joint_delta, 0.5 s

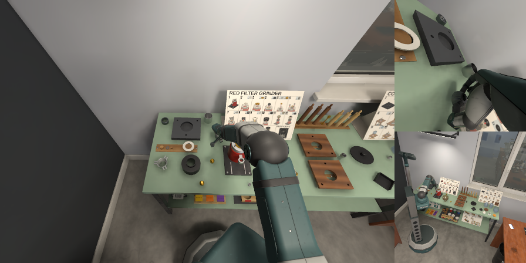R joints -56 66 78 -2 -19, 443 566 39, 20 -6 -98, 33 94 0, 18, tips 18 23 107, 18 68 108, 6 44 63. Torso joints 719. Base. Head 49 54. Camera -13 229 861, 38 44 -81, 76 -65 0

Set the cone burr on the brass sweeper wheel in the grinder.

R513358604540499485t501520491i503480490m500500500 B500500500
